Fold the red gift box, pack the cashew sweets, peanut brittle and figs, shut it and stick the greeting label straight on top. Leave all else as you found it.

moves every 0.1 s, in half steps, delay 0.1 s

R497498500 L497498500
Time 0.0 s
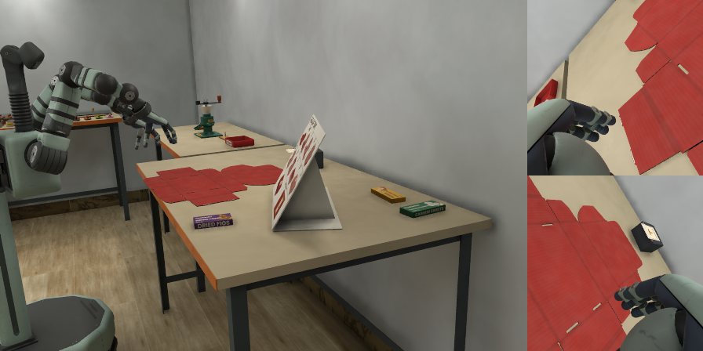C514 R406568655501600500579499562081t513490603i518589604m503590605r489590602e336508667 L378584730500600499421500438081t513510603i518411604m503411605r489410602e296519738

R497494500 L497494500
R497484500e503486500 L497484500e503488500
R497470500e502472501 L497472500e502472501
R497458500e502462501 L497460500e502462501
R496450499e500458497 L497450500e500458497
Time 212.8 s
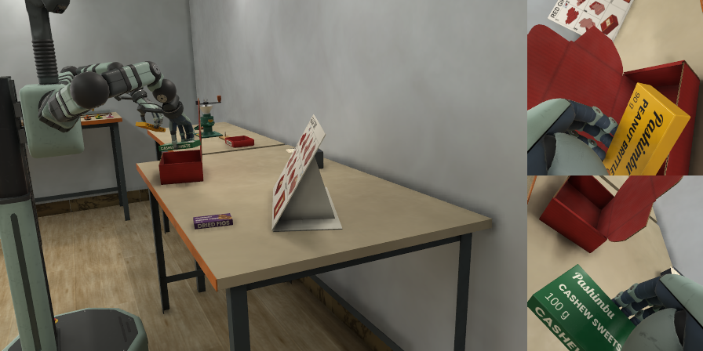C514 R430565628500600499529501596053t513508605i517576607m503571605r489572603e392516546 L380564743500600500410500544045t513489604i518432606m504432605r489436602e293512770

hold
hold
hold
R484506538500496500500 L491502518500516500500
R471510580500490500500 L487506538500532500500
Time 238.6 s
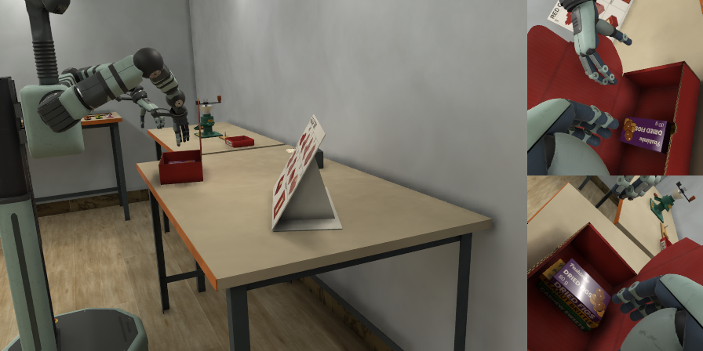C514 R416576705500600501499499600078t512494604i518584606m503584605r489585602e412501618 L380565743500600500411500545075t513505604i518417606m504417606r489417602e293514771

R516480400497510500500
R516480400497512500500e493492405
R516482397500512500500
R516482397500510500500
R516482397499510502500
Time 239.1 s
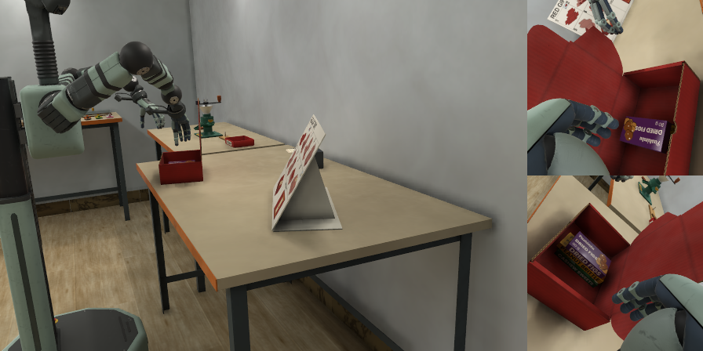C514 R421570675500600500511500599078t512494604i518584606m503584605r489585602e410497585 L380564743500600500411500545075t513505604i518417606m504417606r489417602e293514771

R515484399499512502500
R518486399500512500500
R518486399498512499500
R516486397498512499500e459534415
R515486399500510500500e457544421
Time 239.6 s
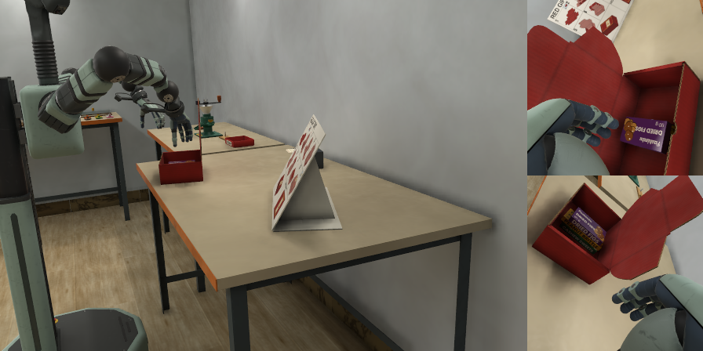C514 R426567650500600500521500598078t512494604i518584606m503584605r489585602e401501564 L380564743500600500411500545075t513505604i518417606m504417606r489417602e293514771

R516486400499510502500e456548428
R516488407497510500500
R510492443498506499500
R501496481
hold
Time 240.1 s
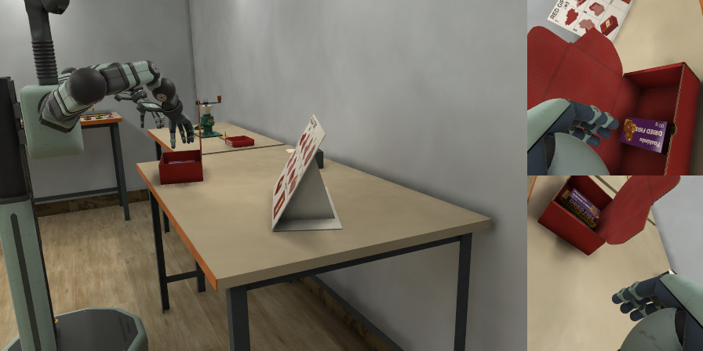C514 R430564628500600501528499596078t512494604i518584606m503584605r489585602e391513546 L380564742500600500411500545075t513505604i518417606m504417606r489417602e293514771

hold
hold
hold
hold
R497500498
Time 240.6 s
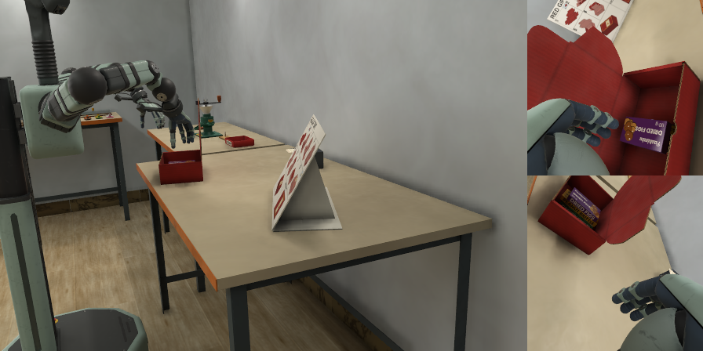C514 R430564629500600500528500596078t512494604i518584606m503584605r489585602e391513546 L380564743500600500411500545075t513505604i518417606m504417606r489417602e293514771

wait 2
R497498500
hold
B499503499
B497510495
B494521489
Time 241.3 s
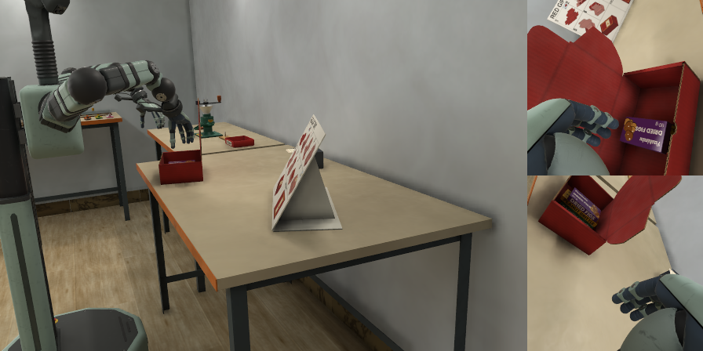C514 R429564629500600500528500596078t512494604i518584606m503584605r489585602e390513546 L380564743500600500411500545075t513505604i518417606m504417606r489417602e293514771

B491533484
B489543479
B487551475
B485557472
B484560470
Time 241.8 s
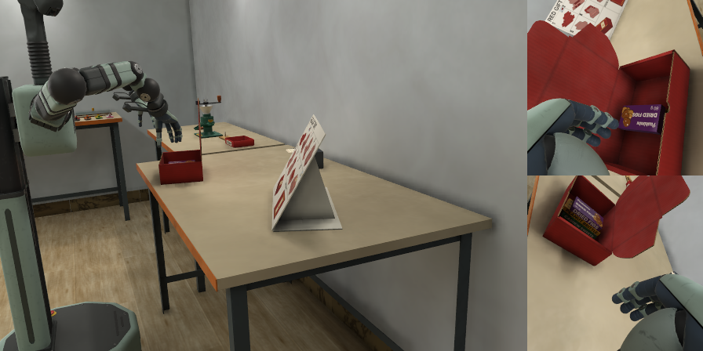C514 R416564636500600500535500594078t512494604i518584606m503584605r489585602e372513557 L374564754500600500414500551075t513505604i518417606m504417606r489417602e289514788

B484562469
B484562469
B484560470
B486554473
B487548476
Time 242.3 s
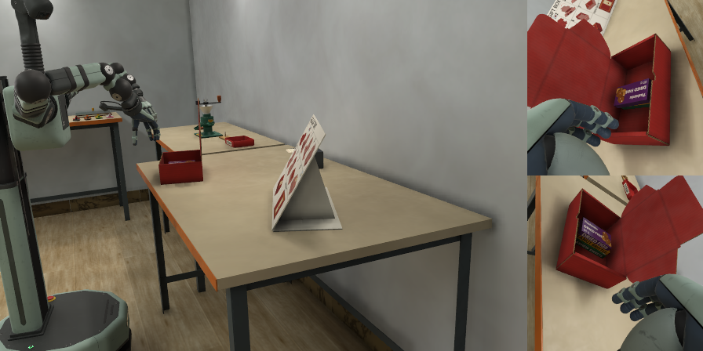C514 R393564652500600500545500589078t512494604i518584606m503584605r489585602e340513578 L366564774500600500420500560075t513505604i518417606m504417606r489417602e286514817

B489540480
B492530485
B495519491
hold
hold
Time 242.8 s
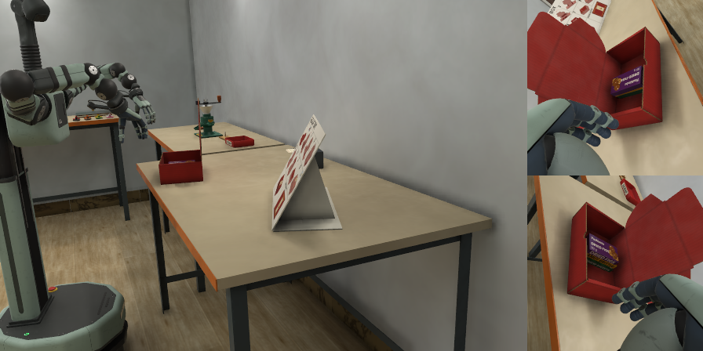C514 R381564664500600500551500586078t512494604i518584606m503584605r489585602e323513593 L362565786500600500425500566075t513505604i518417606m504417606r489417602e285513834

hold
hold
R495496504500500500500
hold
hold
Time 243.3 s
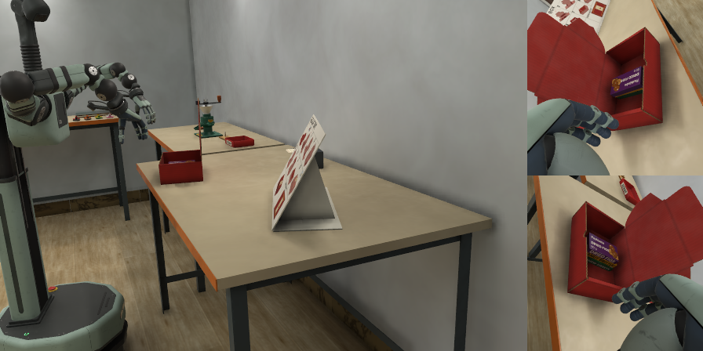C514 R381564663500600500551500586078t512494604i518584606m503584605r489585602e323513592 L362564785500600500425500566075t513505604i518417606m504417606r489417602e285514834

hold
R500500497
hold
R499496502501500498500t500502500i500499500m500499500r500498500 L500500500t500498500r500502500
R502470511510504493500t500503500i500497500m501500500r500496500 L522504491496496489500
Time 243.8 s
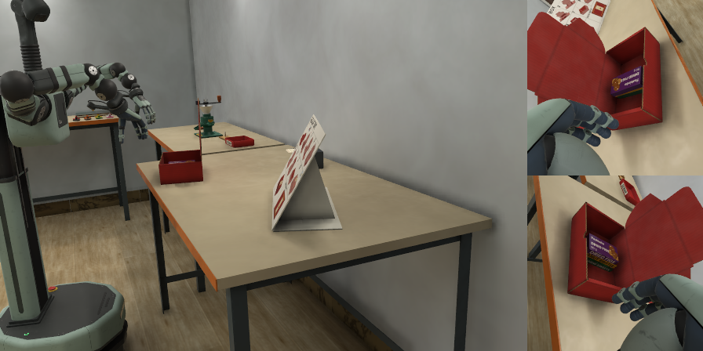C514 R381564663500600500551500586078t512494604i518584606m503584605r489585602e323513593 L362564786500600500425500566075t513505604i518417606m504417606r489417602e285514835

R509442522523508485500t500505501m500499500 L547508483490490480500t500494501i500503501m500501500
R526438539529510481500t500501500i500500499m500499500r500499500 L562508484488488476500t499499500i500502500m500502500
R543450556530512480500i500501500m500501500 L567506490489488474500t500497501i500501500m500500499
R553462569530512480500t500504500i500498500m500499500 L570504497489490474500t500493501i500502500m500501500
R557468574531510481500t500499500i500498500 L569502501489490474500t500501500i500500499m500501500
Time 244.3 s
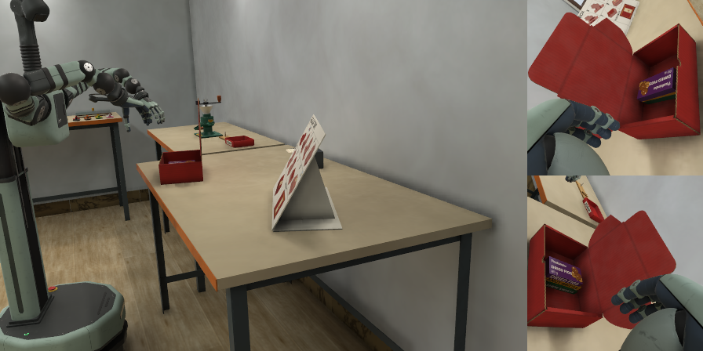C514 R388552672514597519556476579073t513497605i518582605m503584605r489581602e322514592 L376566782517598493421518559069t513501605i518419606m504418605r489419602e289515834

R559474576531510481500t500501500i500499500m500499500r500499500 L566500501489488474500t499500500i499500500
R559478576530512480500t500505500i500497500m500498500 L566498501489488474500t500496500i500502500m500502500
R560482577530512480500t500500499i500501500m500498500 L566496501489488474500t500503499i500499500m500501500
R562484578530512480500t500502500i500498500 L566496504487488473500t500501500i500501500
R563488579530510480500t500496500i500501500m500499500 L567496507487490473500t500505499i500499500
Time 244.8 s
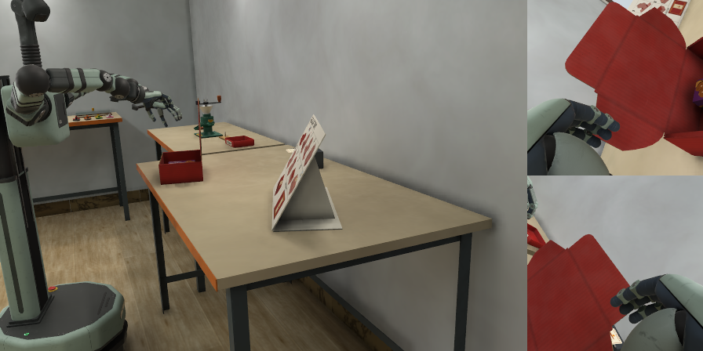C514 R405545693533584543556446563067t513502605i518579605m503582605r489581602e334509600 L396566782540591486422542548064t513497605i518421606m504420605r489419602e297516833

R564492582530510480500i500501500 L567496507489490474500
R565498580530512480500t500498500e579534568 L565496506489488474500
R563502579531512481500 L562496506489488474500
R563512576531510481500 L562496506489488474500e549534484
R560520574530510480500 L560494507488490476500
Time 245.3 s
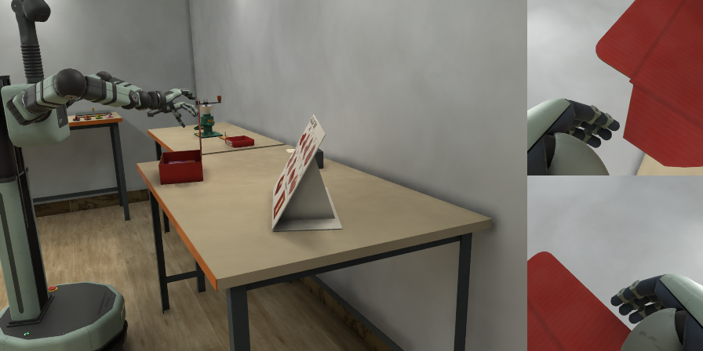C514 R424543716551562559550422538070t512498605i518581605m503581605r489581602e354515618 L415565784562577482431564534069t513502604i518420606m504420605r489419602e308521830

R537518547520508487500 L538496506492494484500
hold
R494494498502500497500 L495494496
hold
hold
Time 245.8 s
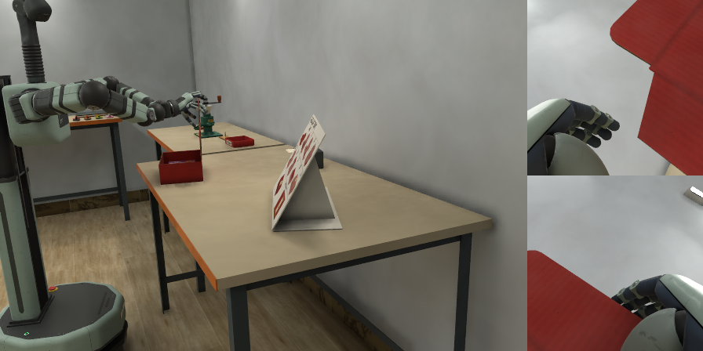C514 R433546727560548564544413524070t513498605i518581605m503581605r489581602e363524631 L424564785571568481437573527069t513502604i518420606m504420605r489419602e314526828

hold
hold
R498500499 L500498497
hold
R500498497
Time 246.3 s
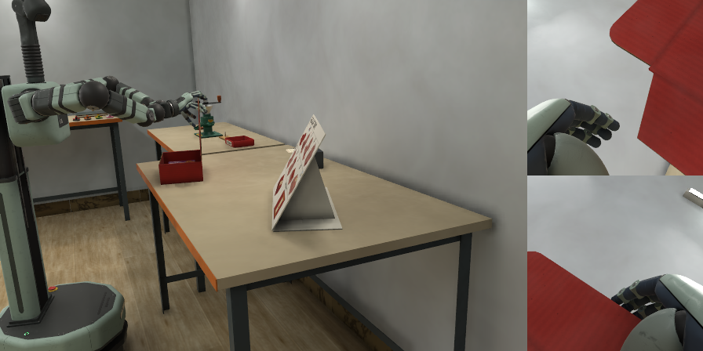C514 R433546727560548564544413524070t513498605i518581605m503581605r489581602e364524631 L425564785571568481437573527069t513502604i518420606m504420605r489419602e314526828

hold
hold
hold
R503512502
R506526505
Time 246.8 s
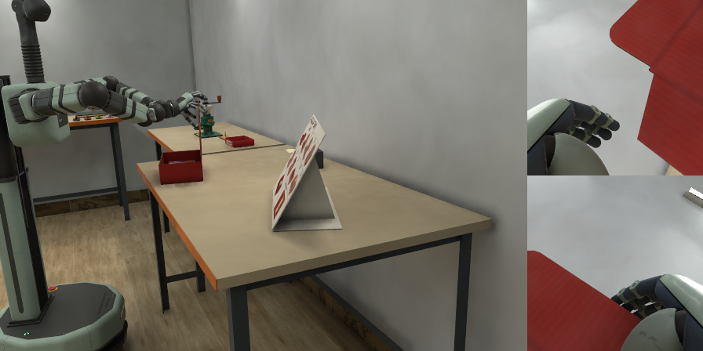C514 R433546727560548564544413524070t513498605i518581605m503581605r489581602e364524631 L425564785571568481437573527069t513502604i518420606m504420605r489419602e315526828

R500530503501500496500
R493524500502500491500
R482524497501500488500
R476526495501500486500i500494501
R471530496500500483500i499492502
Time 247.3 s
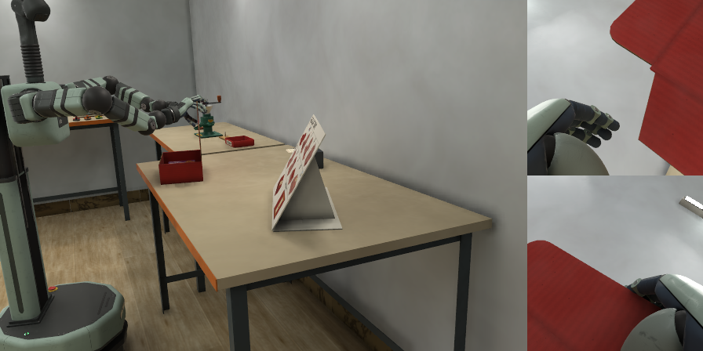C514 R432550728563543565538410523073t513498605i518586604m503581605r489581602e365529633 L424564785571568481437573527069t513502604i518420606m504420605r489419602e315525828

R469536495500500483500i499490502
R466544495501500486500i499489503r500498501
R465552494501500486500i500487503
R469564495500500487500i500485503r500496501
R478568493500500490500i500483503
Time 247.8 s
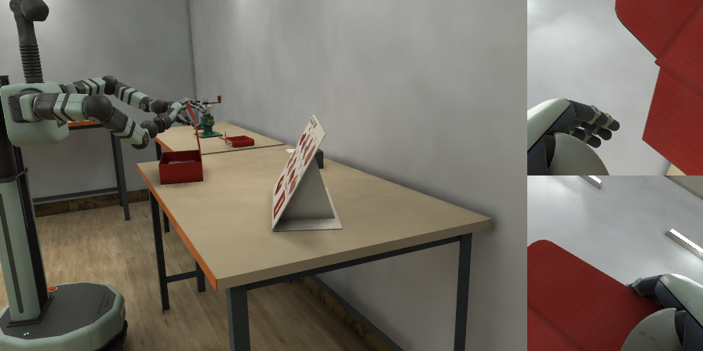C514 R423553726569530566521404520074t513498605i518588603m503581605r490584602e365536634 L424564785571568481438573527069t513502604i518420606m504420605r489419602e315526828

R488554479502500491500i499487502 L501500498
R494548468502500494500r500501500e490546493
R500550473r500501500e488552493
R503546485e488548499
R496508489498502506500m500498500e493506485
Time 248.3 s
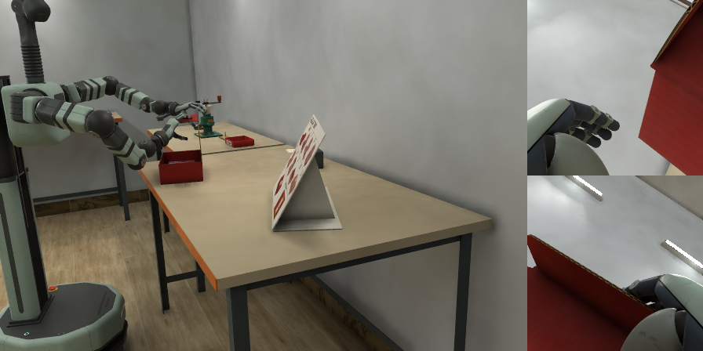C514 R420567722571524566514403520071t513498605i518580606m503582605r490582602e364549635 L424564785571568481437573527069t513502604i518420606m504420605r489419602e315526828

R484464491498502513500m500497500e497462468
R485440484495502514500i499494501r500497500e495438459
R490436473493504512500i499496500r500499500e490430456
R494438468493504510500i500499500e486432458
R499444464493504510500i500503499
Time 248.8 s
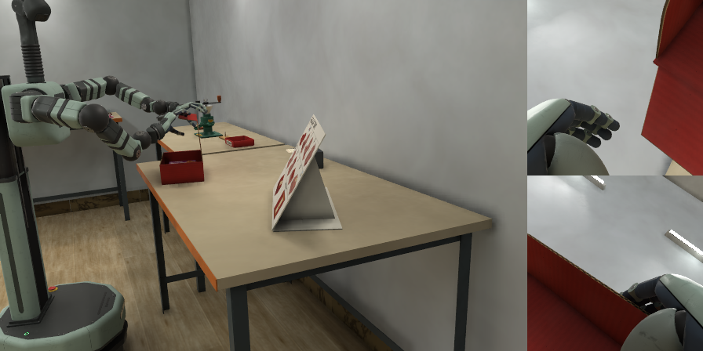C514 R418558717570534563525406523066t513498605i517572607m503580605r490581602e361536624 L425564785571568481437573527069t513502604i518420606m504420605r489419602e315526828

R506468445489506512500i501507499 L505502496500498500500
R514494423488508513500i501507499 L511508496500496500500
R526508415488510513500 L513508492500496500500
R537516420488508513500 L513508492497496500500
R548524428487508515500i500501500 L512508494497496500500
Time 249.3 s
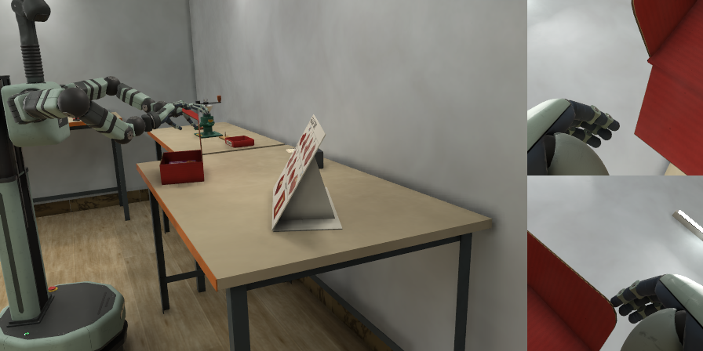C514 R422553702569546555536411530069t513498605i518580605m503580605r490581602e353527612 L427565784571568482437573525069t513502604i518420606m504420605r489419602e317526827

R558530438487510515500 L511510496500496500500
R568538455487510515500 L514510495500496500500
R573542475487510515500e526506529 L514508495499496502500
R574546500488510513500e540506550 L512508494497496500500
R570544517488508513500e545506560 L511508496498496499500
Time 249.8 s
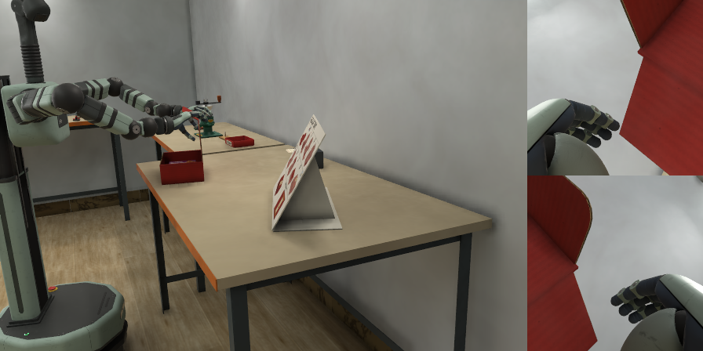C514 R439563687566562542550422537070t513498605i518581605m503580605r490581602e352524611 L431568783571568484435573522069t513502604i518420606m504420605r489419602e321527824

R541524518 L506506499
R511506508496502502500
R496498499498502499500 L494496498500500500500
R494496498
hold
